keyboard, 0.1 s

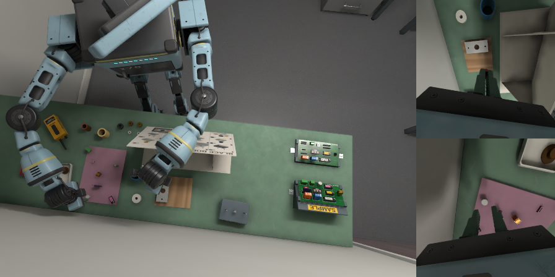R -563 1228 18, 0 100 1, -38 -1 92, 27. L -180 1067 79, -1 100 0, 40 0 92, 5. Base. Camera 1302, 0 97 23, 100 0 0

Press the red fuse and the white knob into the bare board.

R> a2 f3 s1 L> x4
